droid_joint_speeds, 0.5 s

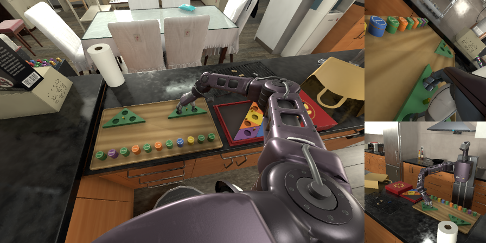R joints 74 49 -93 78 118 -54 -69, 516 -182 24, 0 0 -100, 15 99 0, 50, tips 13 7 104, 20 70 105, 6 70 105, -8 34 55, -18 33 50. Torso joints 667. Base. Head -19 56. Camera 119 -25 546, 53 -18 -83, -32 -95 0

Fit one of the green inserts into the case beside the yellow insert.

[0.06, 0.03, 0.01, 0.06, -0.02, -0.04, 0.07, 0.59, 0.000, 0.008, -0.002, 0.000, -0.011, 0.000, 0.001, -0.010, -0.002, 0.000, 0.000, -0.007, 0.001, 0.000, -0.005, 0.000, 0.000, 0.000, 0.000, 0.00, 0.00]
